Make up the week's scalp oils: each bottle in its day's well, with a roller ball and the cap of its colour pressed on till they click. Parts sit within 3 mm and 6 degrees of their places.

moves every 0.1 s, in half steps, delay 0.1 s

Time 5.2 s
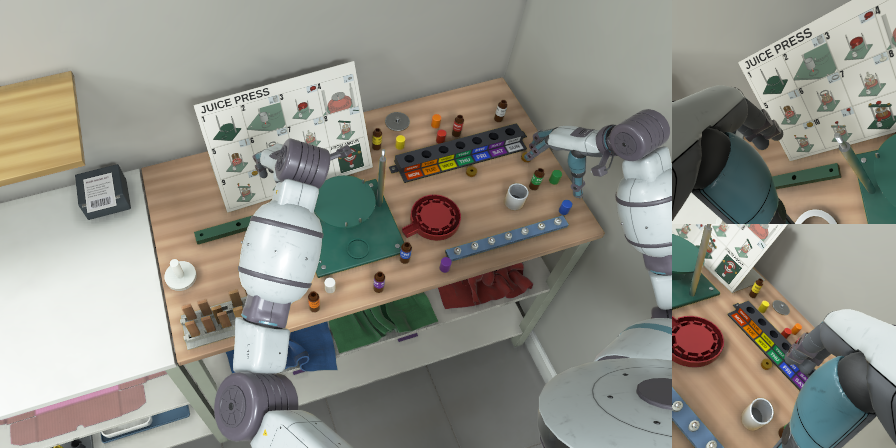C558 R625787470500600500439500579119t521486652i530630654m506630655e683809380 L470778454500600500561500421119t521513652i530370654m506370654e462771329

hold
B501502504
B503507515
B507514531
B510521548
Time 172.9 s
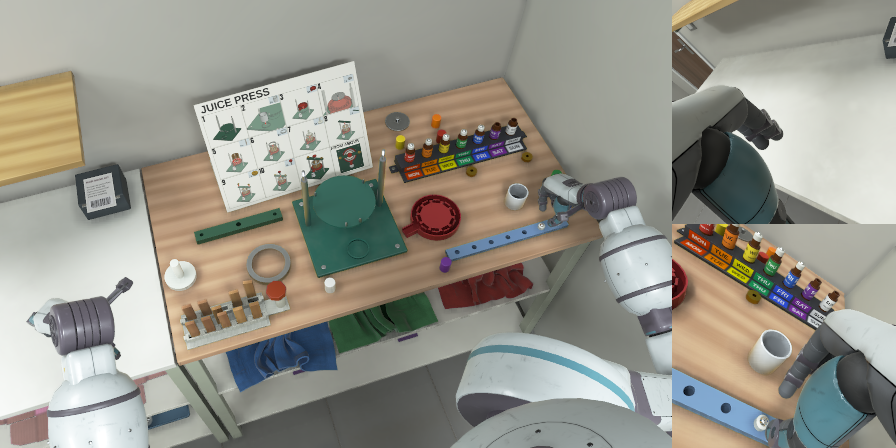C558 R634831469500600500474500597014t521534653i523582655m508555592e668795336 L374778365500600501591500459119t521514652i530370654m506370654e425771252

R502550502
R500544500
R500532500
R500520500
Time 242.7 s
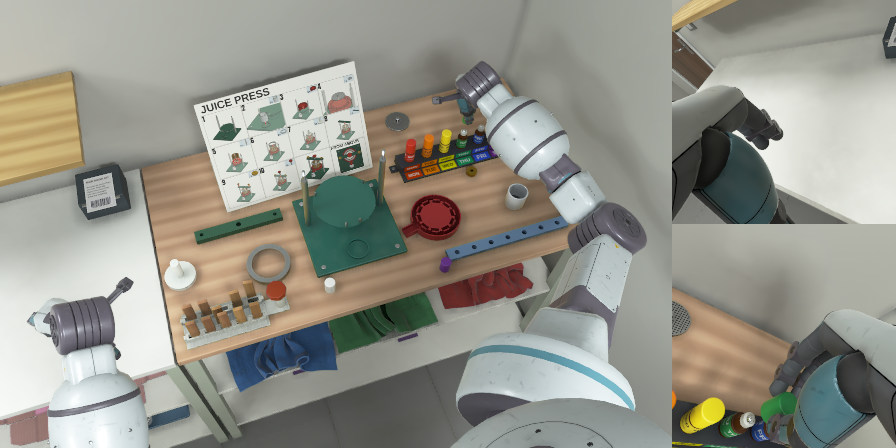C558 R586810536519598499504500600017t522539652i534576654m509576654e636769414 L374778365500600500591500459119t521514652i530370654m506370654e425771252

hold
R500514498500500502500
R500530498502500504500
R500542498
R502544500
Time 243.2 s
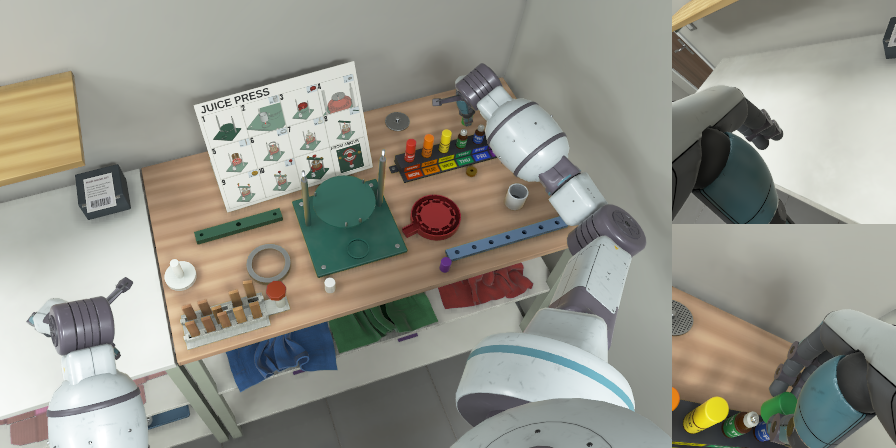C558 R586813536518598500504499600017t522539652i534576654m509576654e636772412 L374778365500600501591500459119t521514652i530370654m506370654e425771252

R500538502
R500534500
R498530500
R500530500
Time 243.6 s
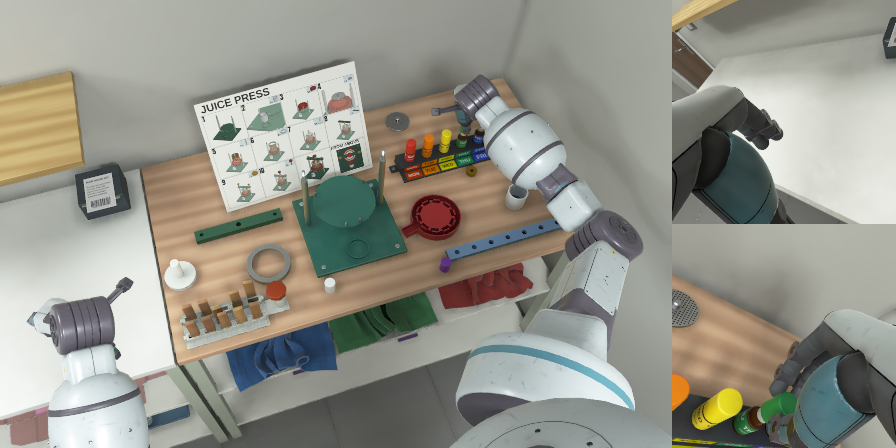C558 R586821536518598500504499600017t522539652i534576654m509576654e635774411 L374778366500600500591500459119t521514652i530370654m506370654e425771252

R500528500
R502522500t500521493
hold
R500504500
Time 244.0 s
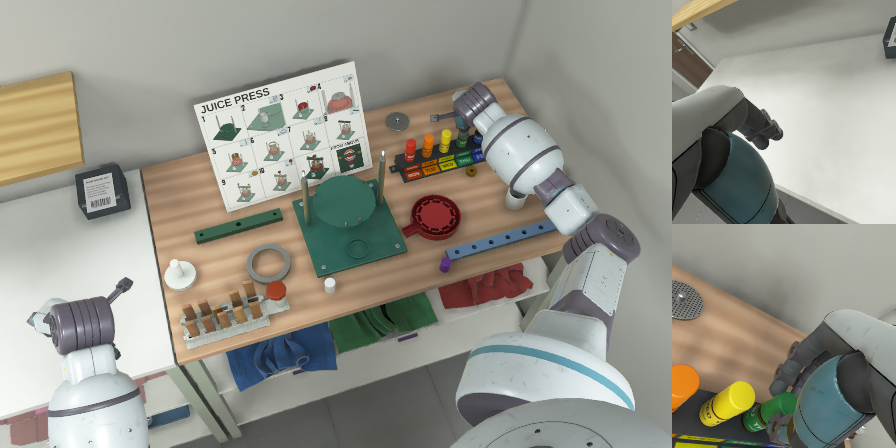C558 R586825536518598500504499600017t522539652i534576654m509576654e634775411 L374778365500600500591500459119t521514652i530370654m506370654e425771252

hold
hold
R500506500t503532488i497484495m499484493
R500510500t504541481i497480492m498479490e502498500
R500514500t505542481i497479492e502498500
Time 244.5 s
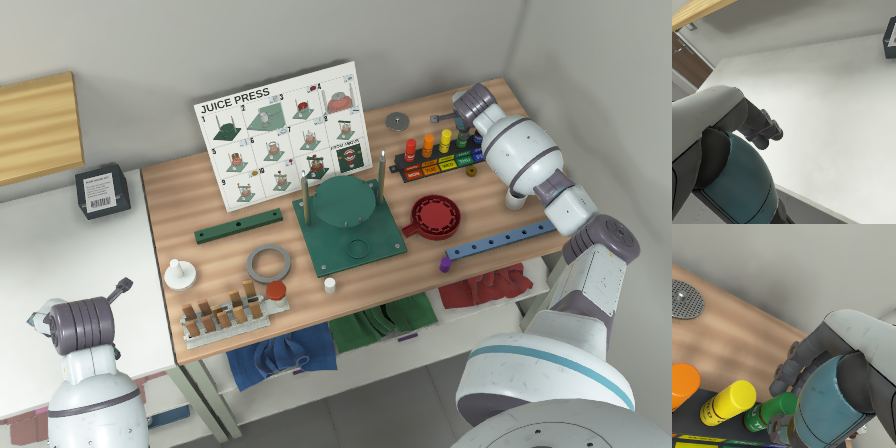C558 R586826536517598501504499600016t521539652i534576654m509576654e634775411 L374778365500600501591500459119t521514652i530370654m506370654e425771252

R502520500t505543480i496479491m499477489
R502526500i496479492
R502530500
R502532500t507543480i496478491
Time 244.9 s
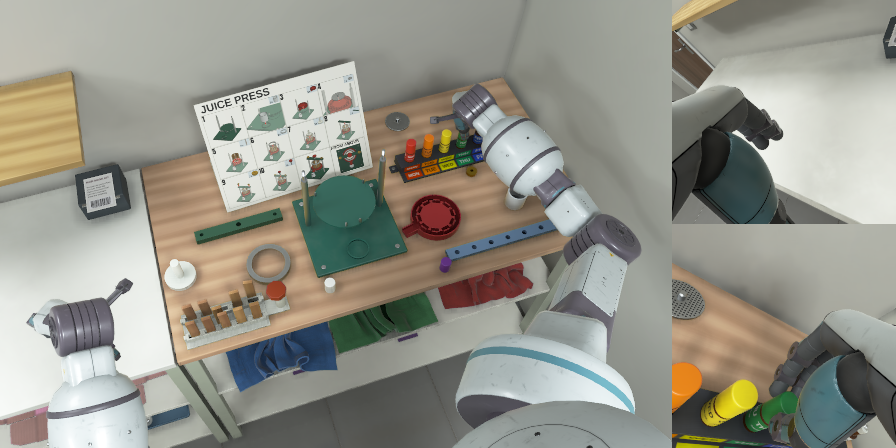C558 R586826536518598501504498600016t520540652i534575654m511576654e634775411 L374778365500600501591500459119t521514652i530370654m506370654e425771252

R502536500
R502538500
hold
R504538500
hold
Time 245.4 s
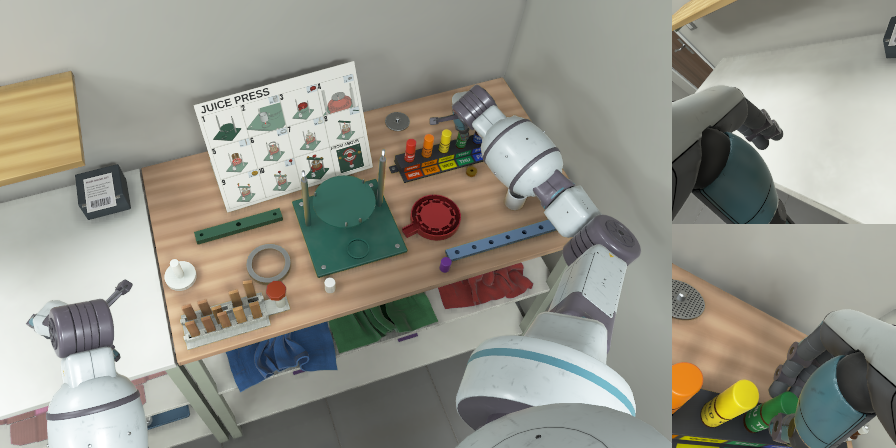C558 R586826536518598502504497600016t519539652i534574654m512576654e634775411 L374779364500600501591500459119t521514652i530370654m506370654e425771252

hold
hold
R502518498t507538484i497482493m496480491
R502500498t506532488i497485495m496483493
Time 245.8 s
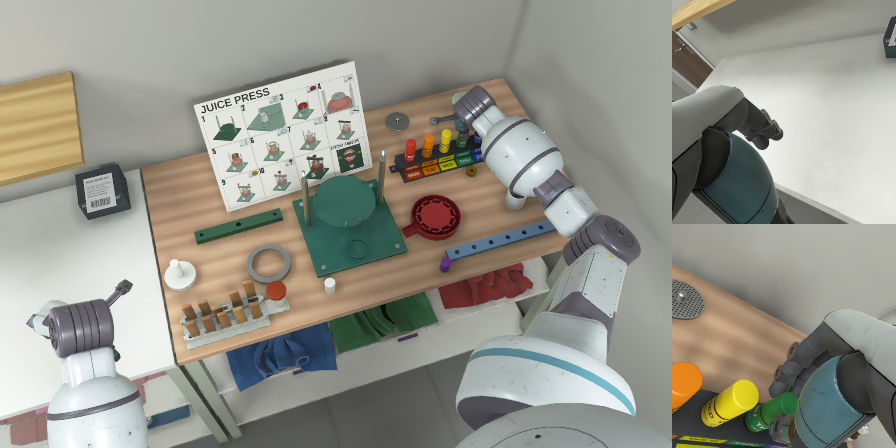C558 R586826536518598502504498600016t519539652i534574654m511577654e634775411 L374779365500600501591500459119t521514652i530370654m506370654e425771252

R502488500t505526491i497488496m497486494
R502480500t504522493i497490497m498488495
R500480500t503519494i498491497m499489496
R500486498t502518495m499490496
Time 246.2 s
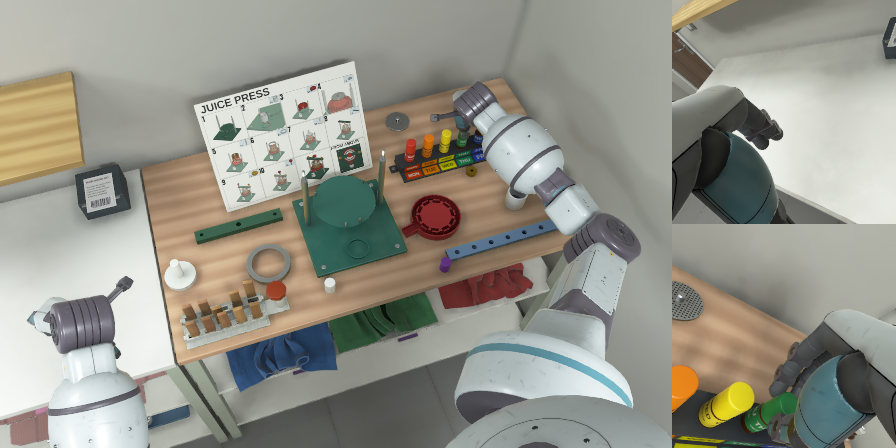C558 R586824536517599500504499600017t521539653i534575654m509576655e635775411 L374778366500600500591500459119t521514652i530370654m506370654e425771252

Rt501512497i499494498m500493498
Rt501514496i499493498m500493497
Rt501517495i499492498m500492497
Rt501520494i498490497m499490496
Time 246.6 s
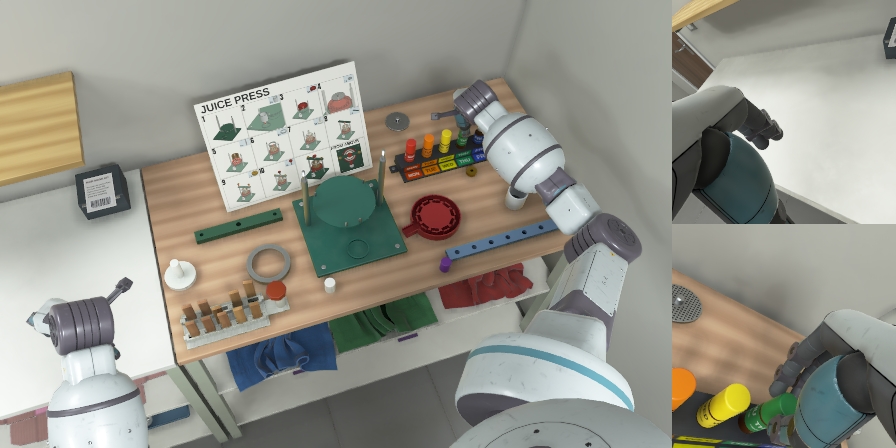C558 R586823536517598500504499600017t521538653i534575654m509576655e635775411 L374778366500600501591500459119t521514652i530370654m506370654e425771252

Rt501523492i498489496m499489495
R500500498
Rt501522493
R500502500t502523492
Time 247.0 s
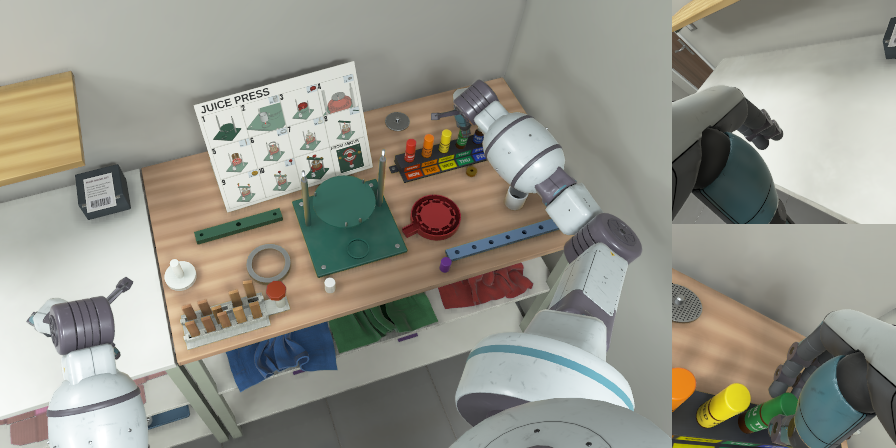C558 R586823536517598501504499600017t520538653i534575654m509576655e635775411 L374778365500600501591500459119t521514652i530370654m506370654e425771252

Rt502524492i498489496m500488495
hold
hold
Rt501524492m499488495
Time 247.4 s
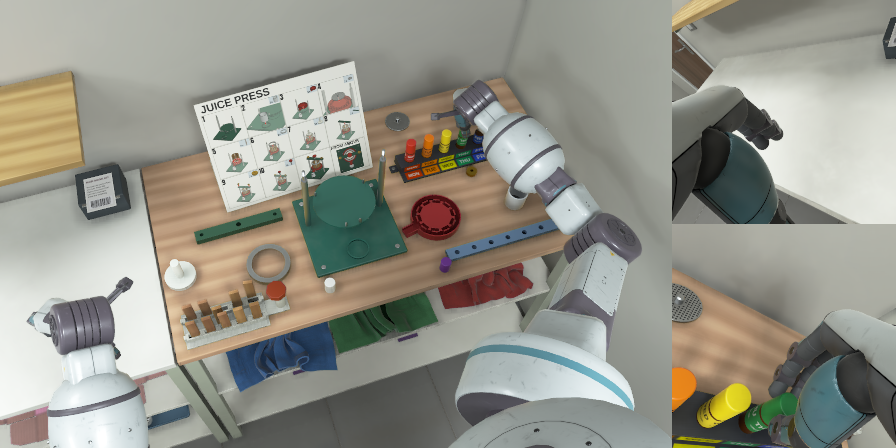C558 R586823536517598500504499600017t520538653i534574654m510576655e635775411 L374778366500600500591500459119t521514652i530370654m506370654e425771252

R500506500
R500518500
R502522498t501512497i499495499m499494498
R502514498t501500500i500500501m500499500
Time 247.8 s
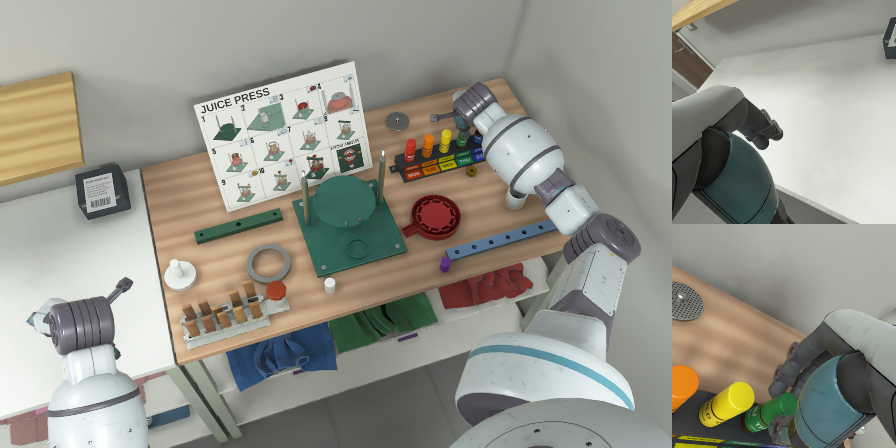C558 R586826536517598500504499600017t519538653i534574654m509576655e634776411 L374778365500600500591500459119t521514652i530370654m506370654e425771252

Rt500499500i500501500m500501500
hold
Rt500500499i500501499m500501499
Rt500499500i500501500m500501500
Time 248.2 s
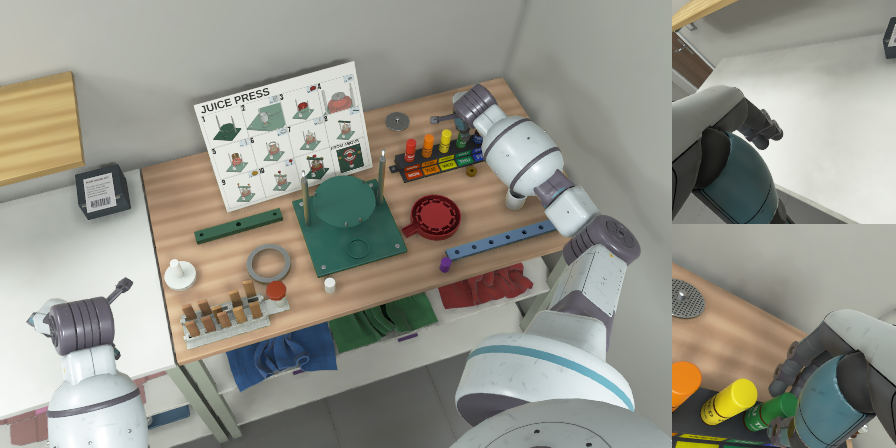C558 R586826536517598501504499600020t519536653i535576654m509578655e634776410 L374778365500600501591500459119t521514652i530370654m506370654e425771252

Rt500495500i500505500m500505500
R500502500t501492500i499510500m500510500
Rt502494500m500508499
Rt502498500i499505500m500503499
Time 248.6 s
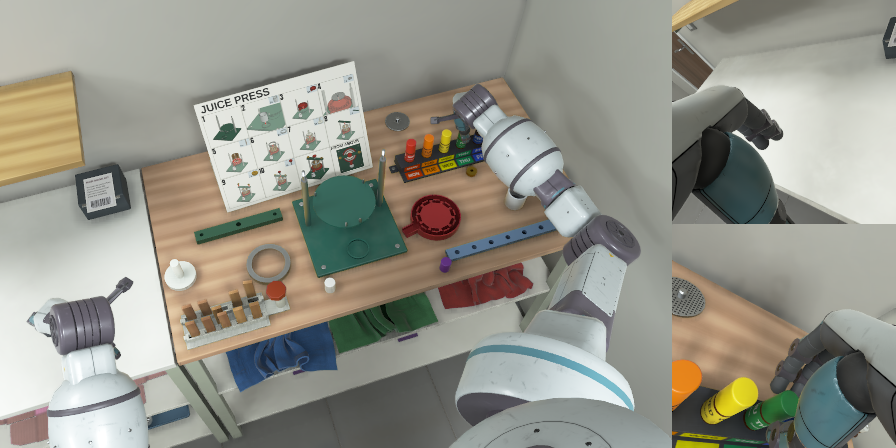C558 R586827536517598500504499600036t520530653i534585654m509586654e634776410 L374778365500600501591500459119t521514652i530370654m506370654e425771252

hold
Rm500499500
R500492500t500496501i500504501m500504501
R500480500e506486504
R502456502t500496500i500504500
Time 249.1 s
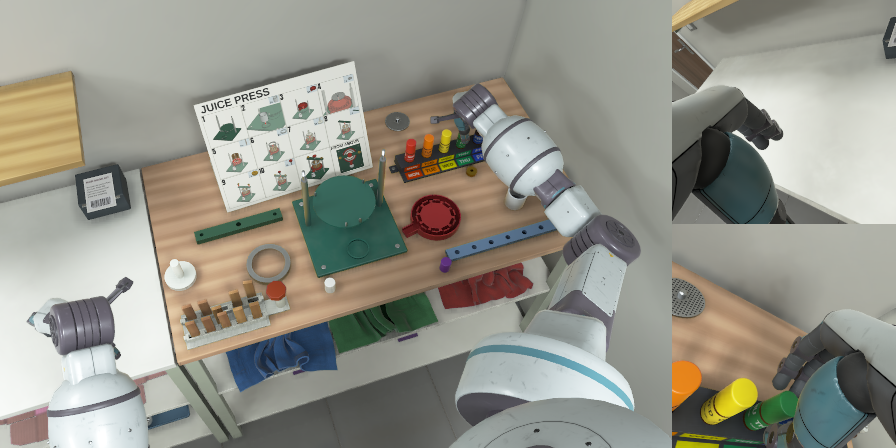C558 R586826536517598500504499600040t521528653i534588655m510588654e634776410 L374778366500600500591500459119t521514652i530370654m506370654e425771252

R508432502500502502500
R522426502500502504500
R540438504500502504500
R560462494
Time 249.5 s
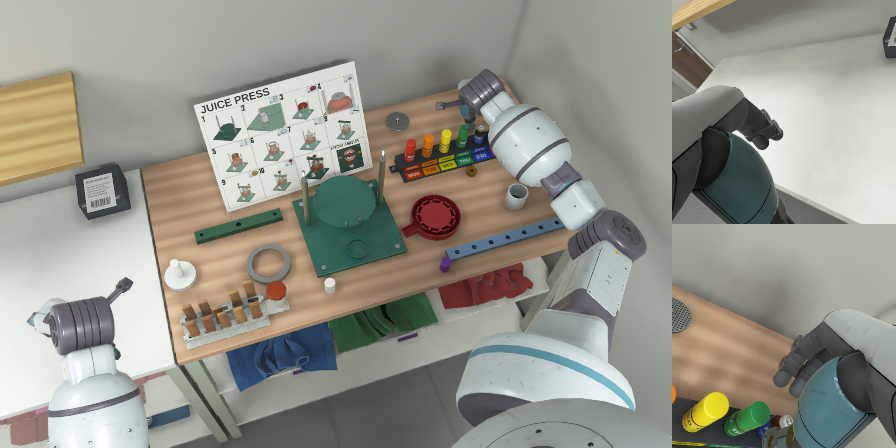C558 R590812537515599501505499600045t521525653i534591654m510590655e637772411 L374779365500600501591500459119t521514652i530370654m506370654e425771252

R574482472498502504500
R580496446498504504500e546536440
R578500426500504506500e556538426
R576502416500504504500
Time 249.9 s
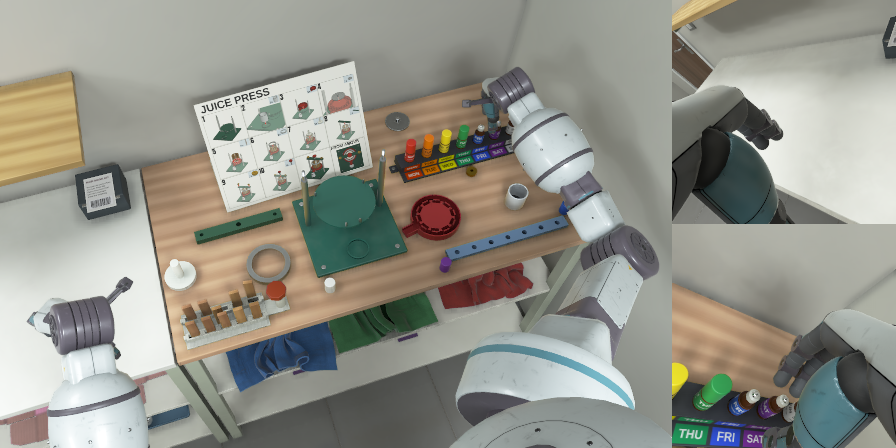C558 R605809528512599500507499600045t521525653i534591654m510590655e646778400 L374779366500600500591500459119t521514652i530370654m506370654e425771252

R572502412500504504500
R572506412498504504500
R572510414498504506500
R576512418498504506500e540530410
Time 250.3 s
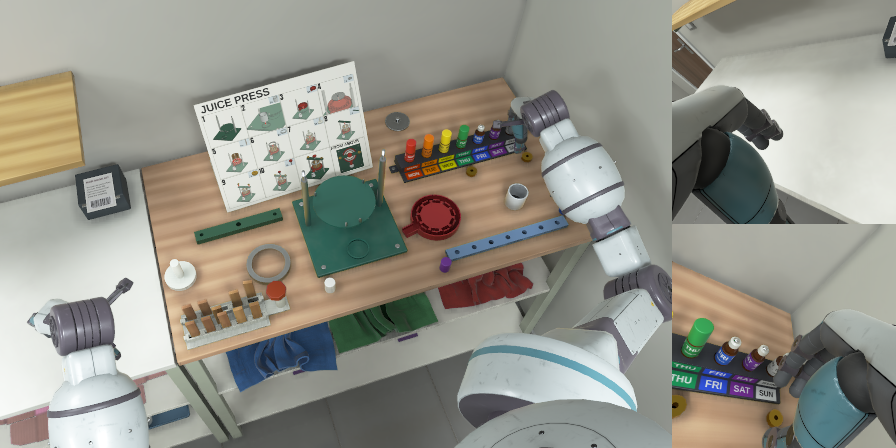C558 R618810513510600500510499600045t521525653i534591654m510590655e653785387 L374779365500600501591500459119t521514652i530370654m506370654e426771252

R578516420498504506500e538526410
R584520424498504506500e534522412
R586522430500504506500e528520416
R588534436500502504500
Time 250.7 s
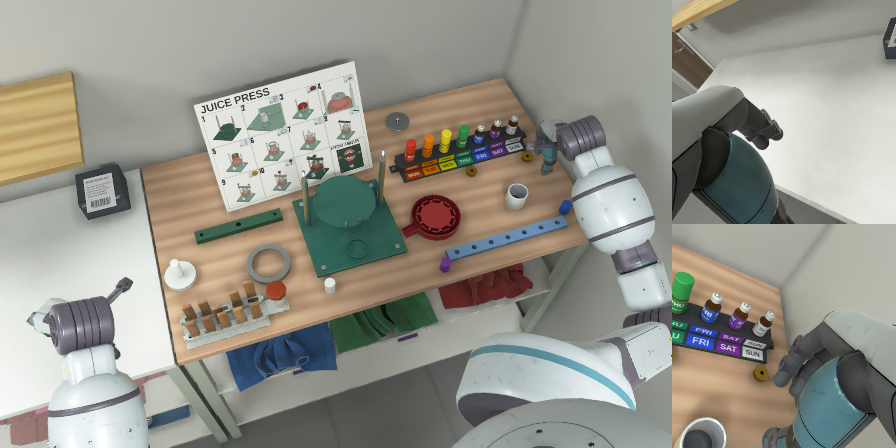C558 R636813495505600500513499599045t521525653i534591654m510590655e662792364 L374778365500600501591500459119t521514652i530370654m506370654e425770252

R582548444500502504500
R568562454498504506500
R552572466
R534572478500502504500
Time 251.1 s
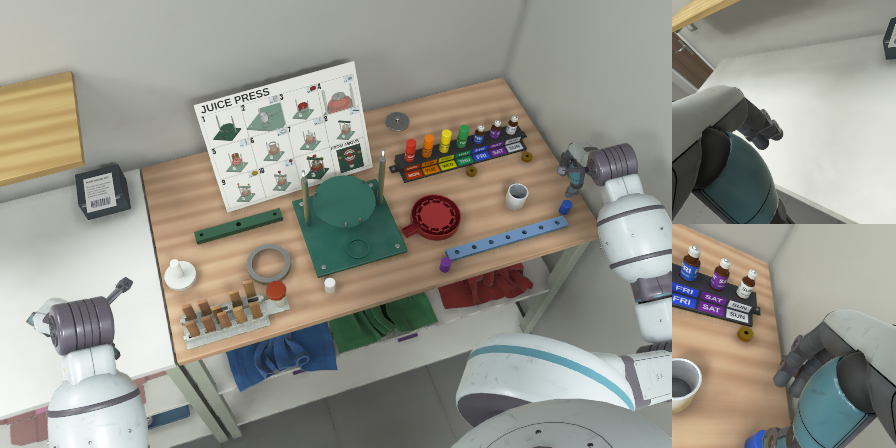C558 R651824486501600500515500599045t521525653i534591654m510590655e664796350 L374778365500600501591500459119t521514652i530370654m506370654e425771252

R518562490
R506544496
R500526500
R500514498
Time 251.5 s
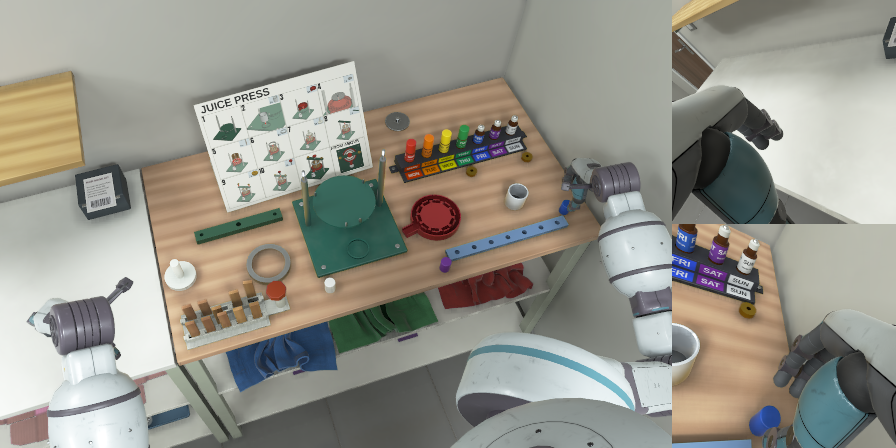C558 R653834484500600500515500599045t521525653i534591654m510590655e662799347 L374778365500600501591500459119t521514652i530370654m506370654e425771252

hold
hold
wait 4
R500500502
hold
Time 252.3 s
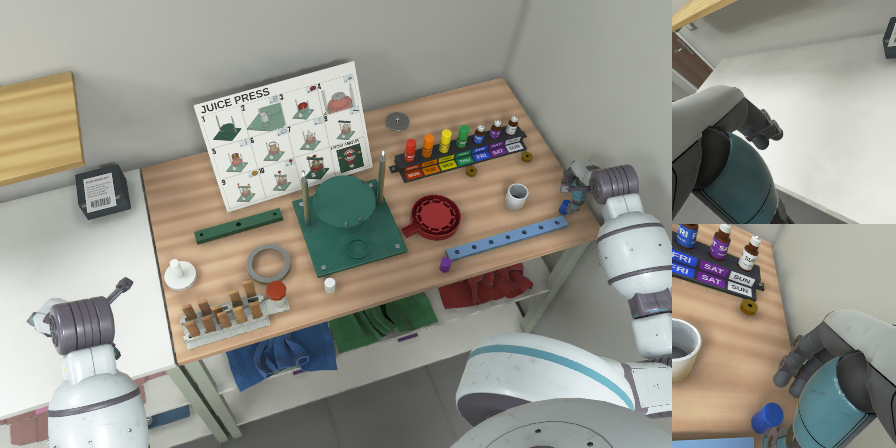C558 R653835484500600500515500599045t521525653i534591654m510590655e662800346 L374778365500600500591500459119t521514652i530370654m506370654e425771252

hold
R498500500
hold
hold
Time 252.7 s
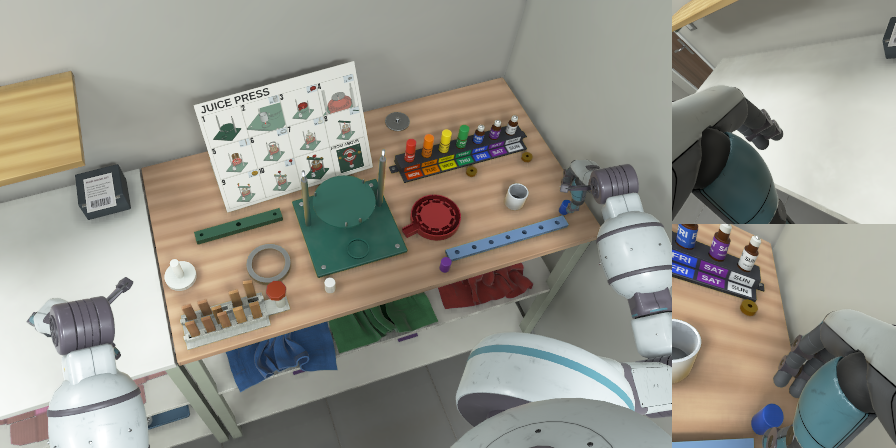C558 R653835484500600500515500599045t521525653i534591654m510590655e662800347 L374778365500600500591500459119t521514652i530370654m506370654e425771252

R500516498
R502534498
R502544498
R500538500
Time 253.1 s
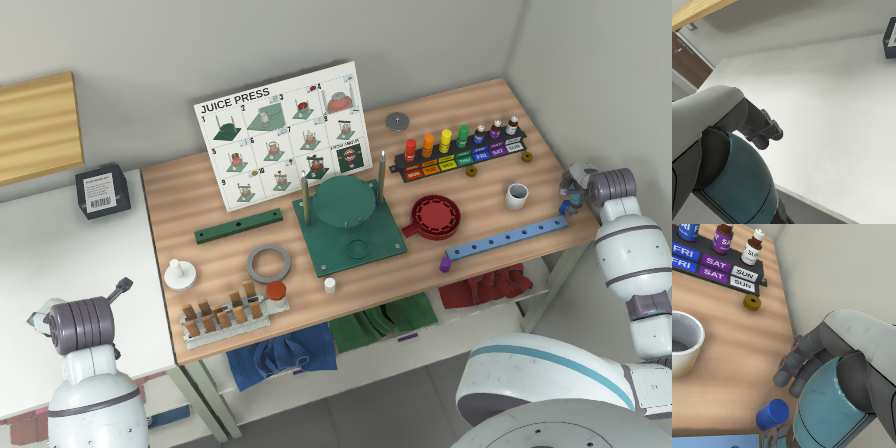C558 R653840484500600500515500599045t521525653i534591654m510590655e661801346 L374778365500600501591500459119t521514652i530370654m506370654e425771252

R500524500
hold
Rt500502500i500499500m500497499
R500502500t500506500i500496500m500494499
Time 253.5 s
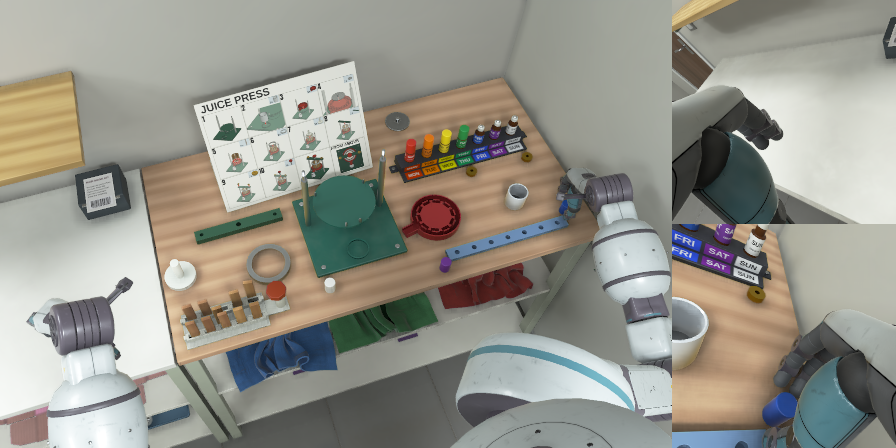C558 R653843484500600500515500599044t521525653i534591654m509590655e660802345 L374778365500600501591500459119t521514652i530370654m506370654e425771252

Rt500509500i500492500m500491500
Rt500512500i500490500m500490500
Rt500511500i500489500m500490500
Rt500509500i500496500m500495500
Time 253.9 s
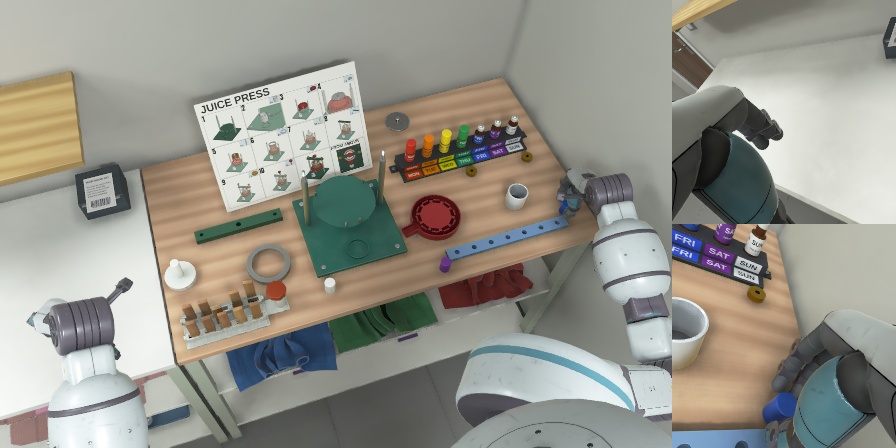C558 R653843484500600500515500599027t521534653i534582654m510580654e660802345 L374778365500600501591500459119t521514652i530370654m506370654e425771252

Rt500503500i500495500m500497500
Rt501503499i500499500m499498499
Rt501512496i499494498m499493497
Rt502521493i499492497m499490495
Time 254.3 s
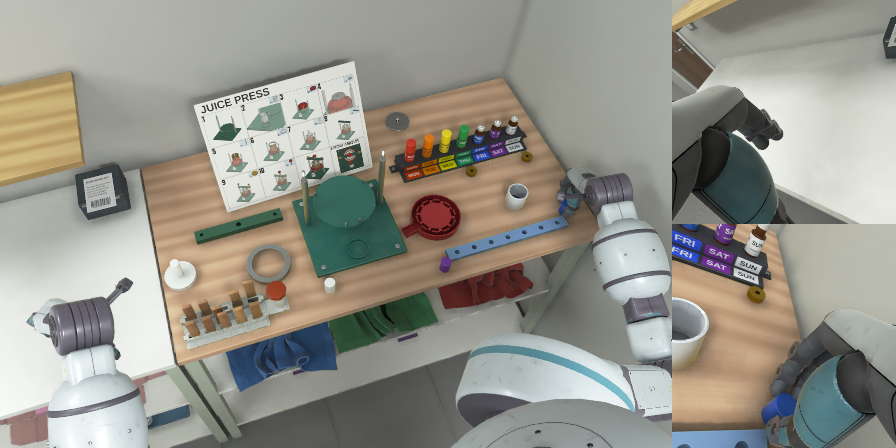C558 R653843484500600500515500599021t521536653i534577655m509577655e660802345 L374778365500600501591500459119t521514652i530370654m506370654e425771252

Rt502522493i498491497m499489496
Rt502522493i498490497m499489496
hold
hold
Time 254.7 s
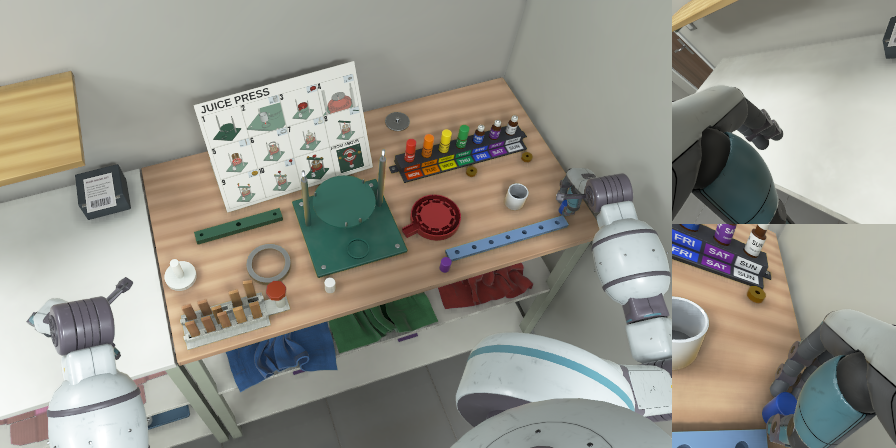C558 R653843484500600500515500599017t521539653i533577654m508576654e660802345 L374778365500600501591500459119t521514652i530370654m506370654e425771252

R500488500i499490497
R498472502
R488446514
R476428526
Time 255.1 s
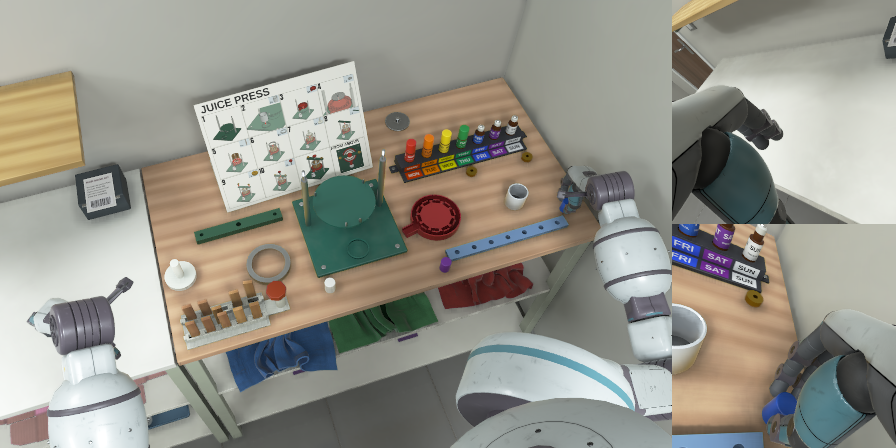C558 R653839484500600500515500599017t522539653i534576654m508576654e660802346 L374778366500600500591500459119t521514652i530370654m506370654e425771252

R460418544500502500500
R448424556
R438432566
R436440568
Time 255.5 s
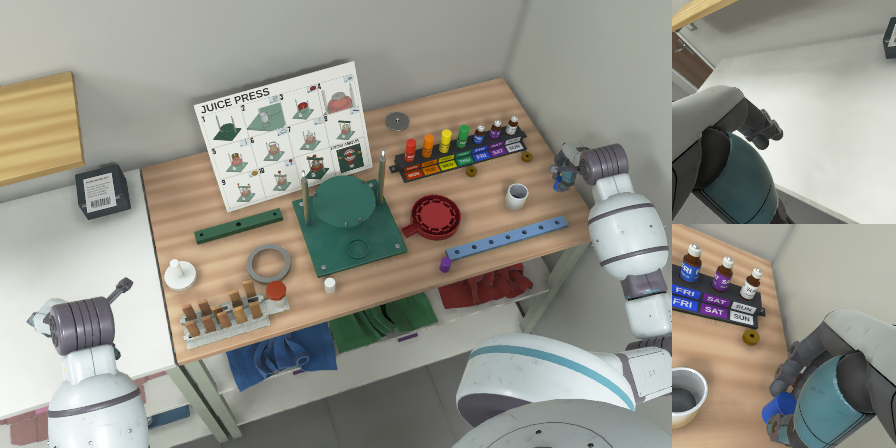C558 R642823495500600500516500599017t522539653i534576654m508576654e660796360 L374778365500600500591500459119t521514652i530370654m506370654e425771252

R434446570e482470586
R432452572t500514496i499493498m500492497e478466590
R430456574e474464590
R428460576
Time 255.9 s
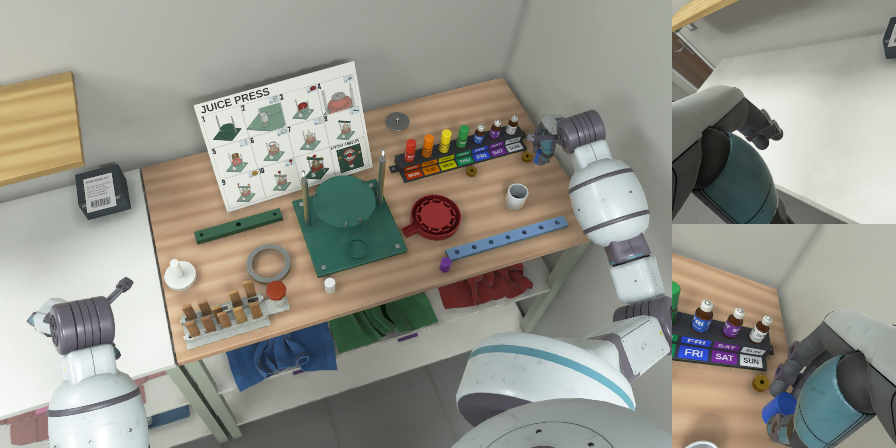C558 R629813509500600500516500599017t521538653i534576654m509576654e655790378 L374778365500600500591500459119t521514652i530370654m506370654e425771252

R426466576
R426470578
R426476578t501516495i498492498m500491496
R426482578t501519494i498491497m500490495
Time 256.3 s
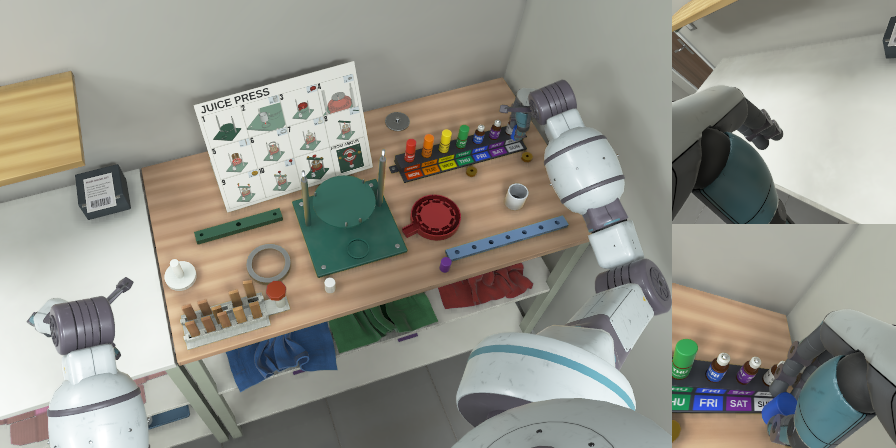C558 R614807525500600499516501599017t521538653i534576654m509576654e647783395 L374778365500600500591500459119t521514652i530370654m506370654e425771252

R432492574502502500500t501521493i498490497m500489495e456460572
R440500566e462462560
R454512548
R468518532
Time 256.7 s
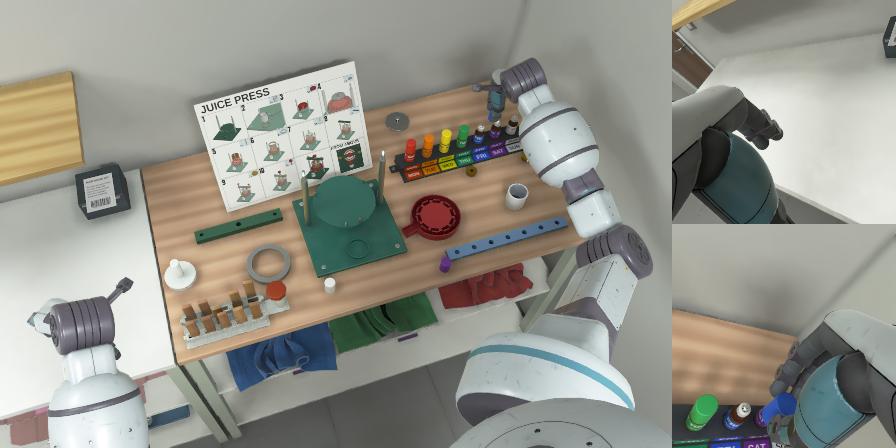C558 R602806538501600499517500599017t521538653i533576654m509576654e639775408 L374779366500600500591500459119t521514652i530370654m506370654e425771252

R482518518
R492514508
hold
R500504500
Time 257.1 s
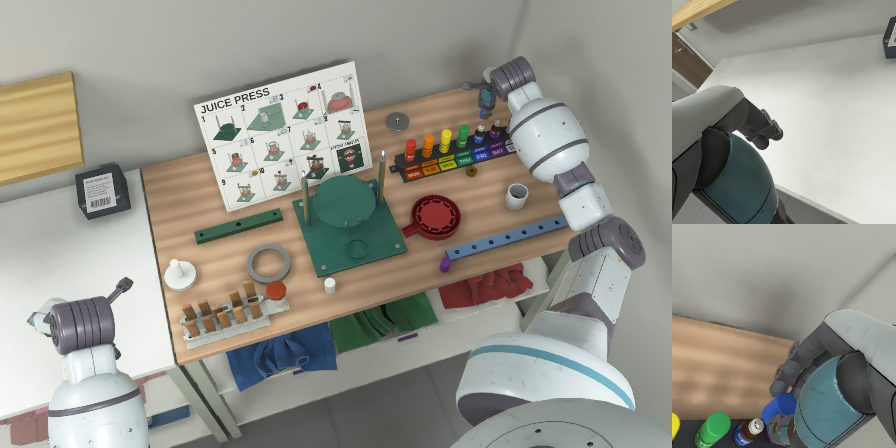C558 R599809540500600500517500599017t521538653i533576654m510576654e637775409 L374778366500600500591500459119t521514652i530370654m506370654e425771252

hold
hold
hold
R500514500
R500530500
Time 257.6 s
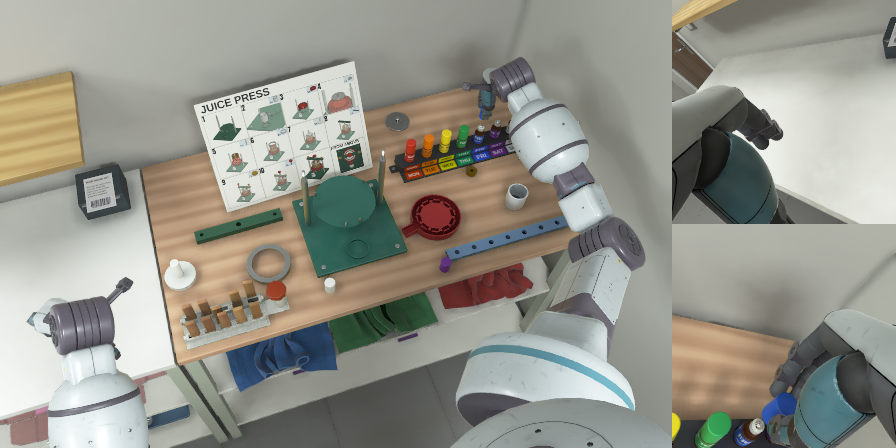C558 R599810540500600500517500599017t521538653i533576654m510576654e637775409 L374778365500600501591500459119t521514652i530370654m506370654e425771252

R502542500
R500542500
R500538500
R500532500
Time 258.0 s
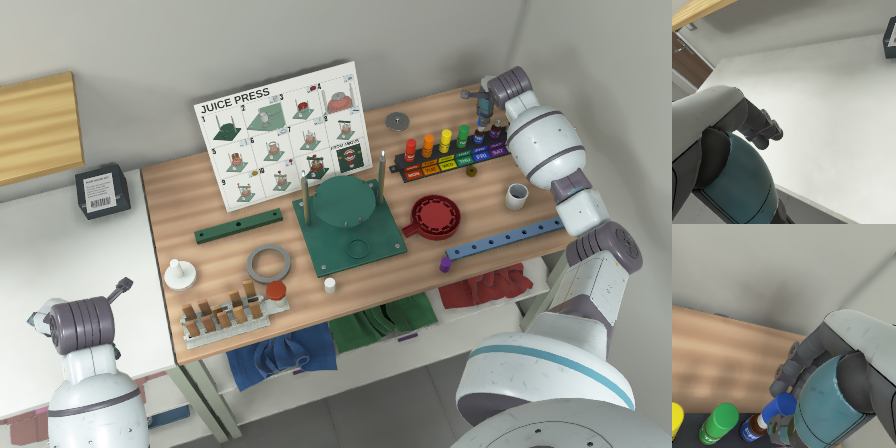C558 R599817540500600500517500599017t521538653i533576654m510576654e636778408 L374778365500600500591500459119t521514652i530370654m506370654e425771252

R500530500
R500532500
R500528500
R500520500e502500500
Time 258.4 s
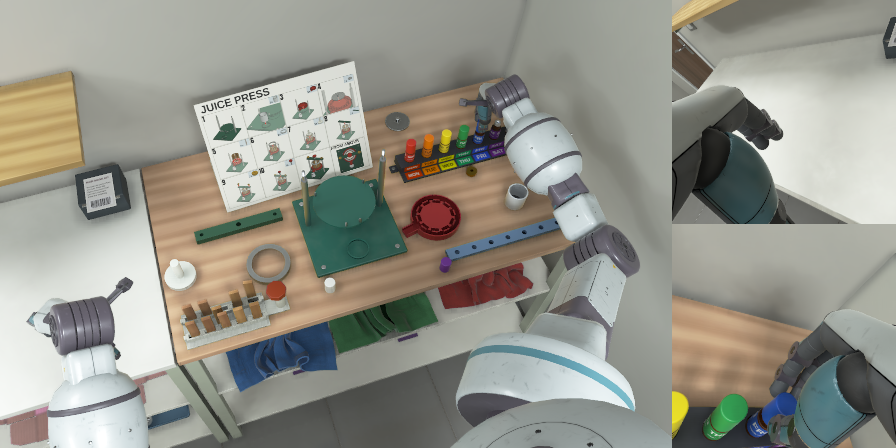C558 R599824540500600500517500599017t521538653i533576654m510576654e635780407 L374778365500600500591500459119t521514652i530370654m506370654e425771252

R500512500
hold
Rt503521494
hold
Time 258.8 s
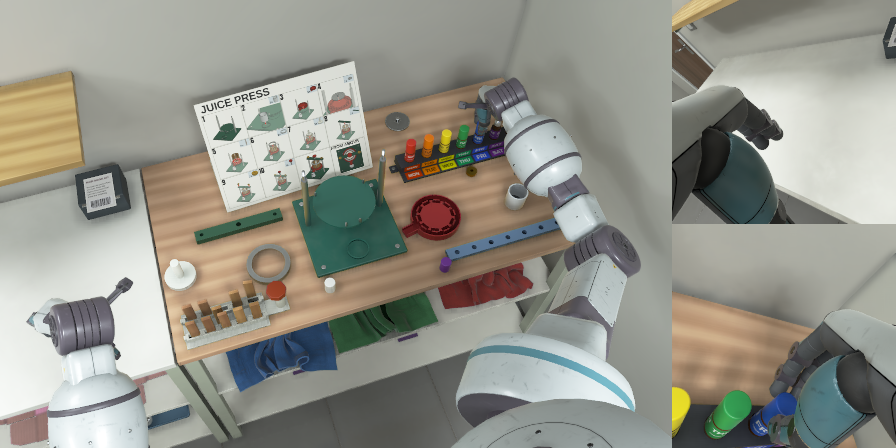C558 R599825540500600500517500599017t521538653i533576654m510576654e635780407 L374778365500600501591500459119t521514652i530370654m506370654e425771252

hold
R500506500t504533487i498485494m498483492
R500510500t506542481i497480492m498479489
R500516500t506543480m498478489
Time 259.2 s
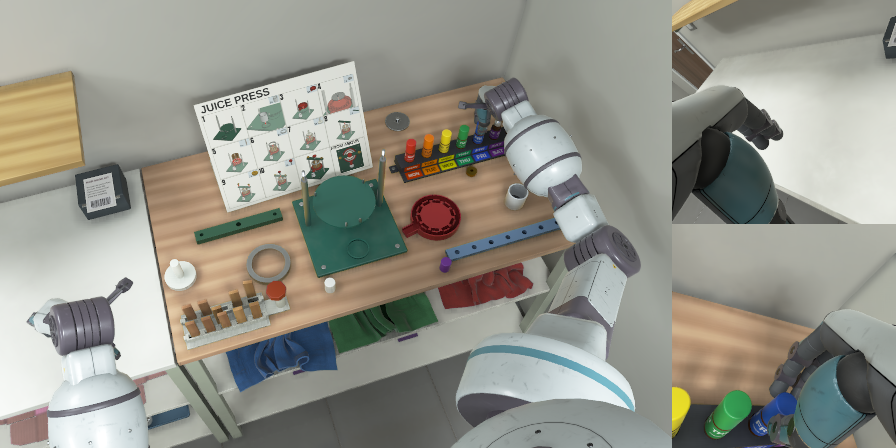C558 R599825540500600501517499599016t521539652i534575654m509575654e635780407 L374778365500600501591500459119t521514652i530370654m506370654e425771252

R500520500i496479492m499477489
R500526500
R500530500
R500532500t506544479m494477489
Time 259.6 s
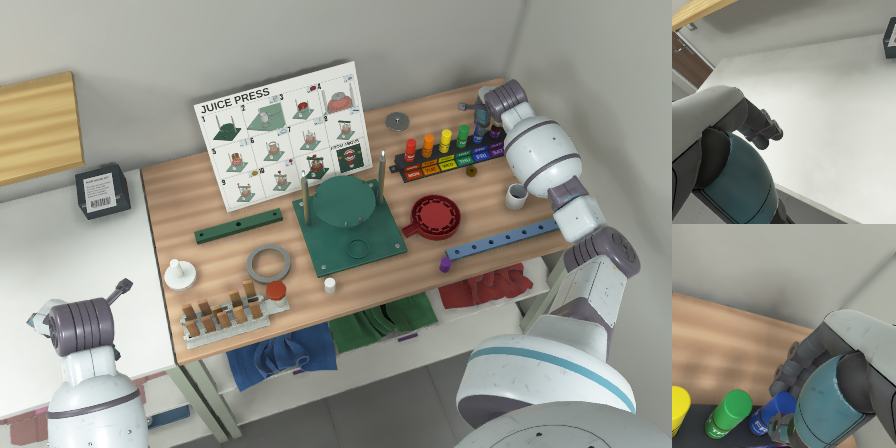C558 R599826541501600502517498599017t520539653i534575654m514577654e635780407 L374778365500600501591500459119t521514652i530370654m506370654e425771252

R502536498
R502538498
R504538500
hold
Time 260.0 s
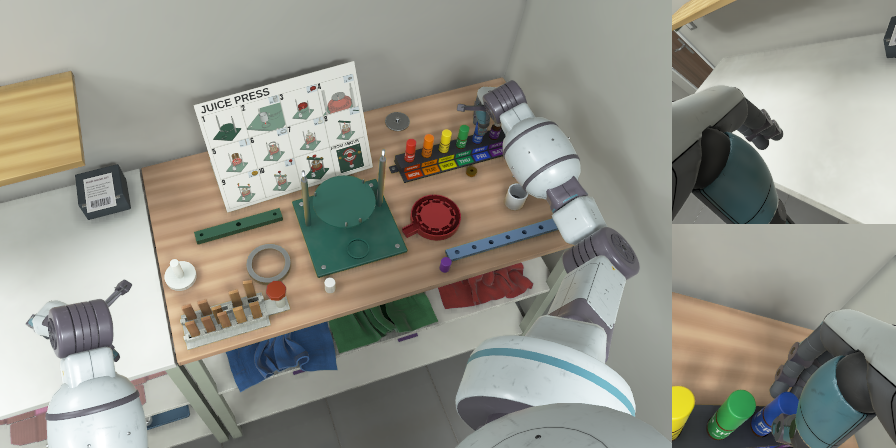C558 R598826540500600502516498599016t517540652i533575654m510577654e635781407 L374779364500600501591500459119t521514652i530370654m506370654e425771252

hold
R506518500t509537484i498482493m497479491
R506500500t508532488i498485495m498482493
R504488500t507528490i498487496m498484494
R502480500t506525491i498489496m500486494
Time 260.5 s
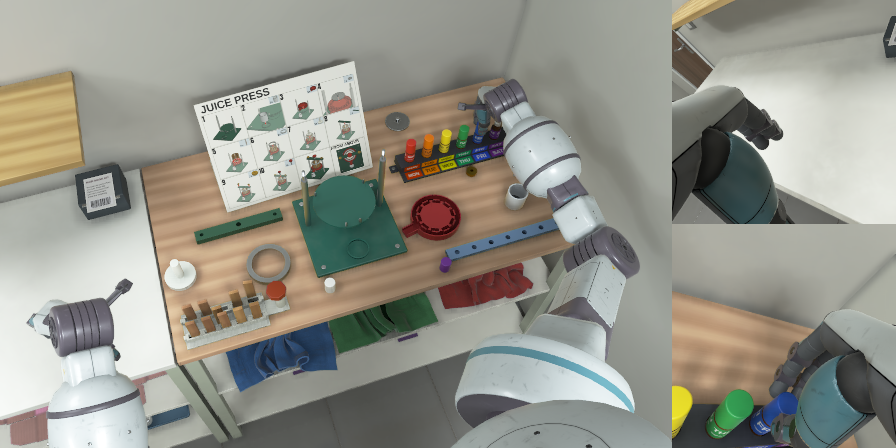C558 R599826540501600501517499599016t518540652i534575654m509577655e635780407 L374779365500600500591500459119t521514652i530370654m506370654e425771252

R500480500t505522493i498489496m499487495
Rt503520494i499490496m500489495
Rt502519495i499490497m499489496
Ri499491497m499490496
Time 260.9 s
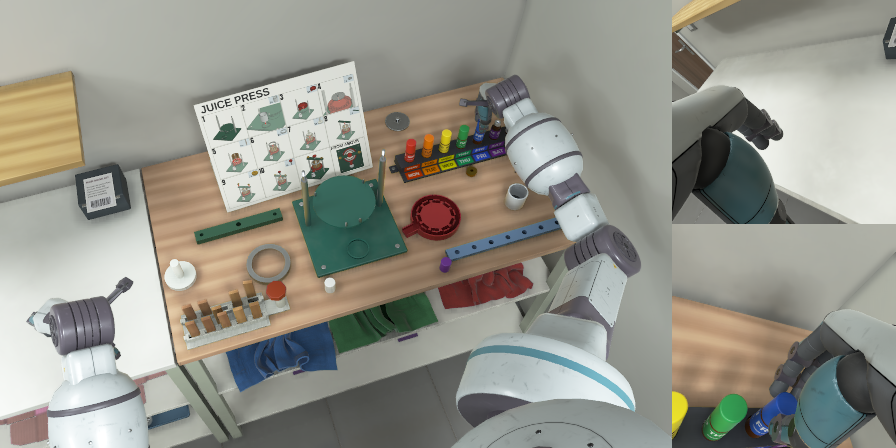C558 R599823540500600500517500599017t519538653i534575654m509576655e635780407 L374778365500600501591500459119t521514652i530370654m506370654e425771252

Rt503522493i498490497m499489496
R500500500
Rt502521493i498491497
Rt502520494
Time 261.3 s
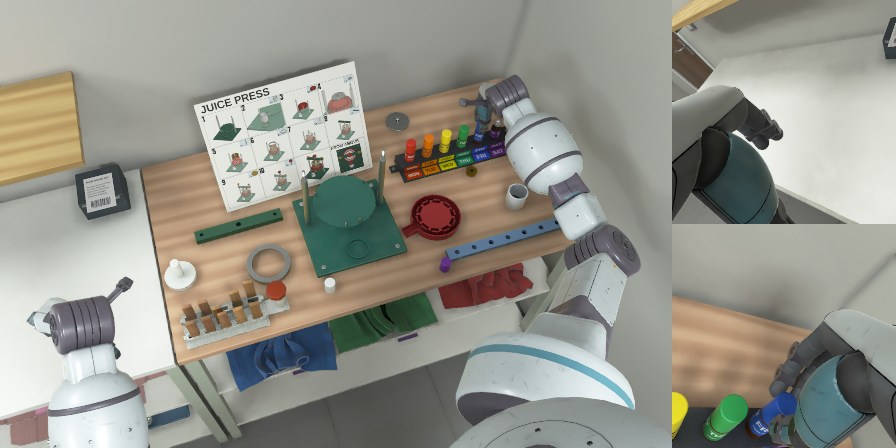C558 R599823541500600500517500599017t519539653i534576654m509576655e635780407 L374778366500600500591500459119t521514652i530370654m506370654e425771252

hold
hold
R500512500
R500522500t501515496i499493498m500492497
